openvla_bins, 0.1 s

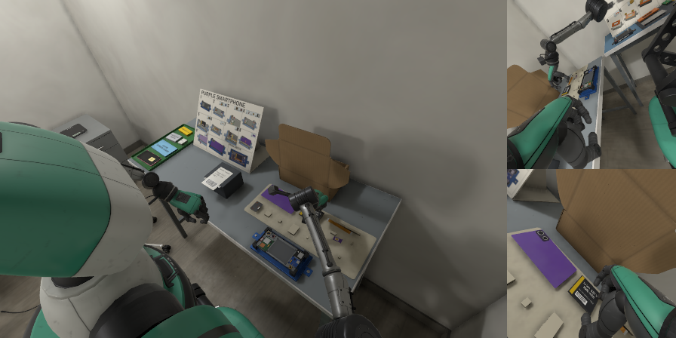R 196 153 849, 13 73 67, 47 -64 61, 35, tips 15 12 111, 15 81 112, 6 43 74, -10 40 66, -22 39 60. L -191 190 855, 27 73 63, -92 1 38, 8, tips 17 -31 106, 18 -63 107, 6 -44 74, -10 -40 66, -21 -39 60. Base. Camera 760, -14 -73 -67

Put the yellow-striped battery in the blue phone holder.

130 127 134 130 137 136 93 128 128 128 128 128 128 128 128 128 128 128 128 128 128 128 128 128 128 128 128 128 22 128 128 128 128 128 128 128 128 128 128 128 128 128 128 128 128 128 128
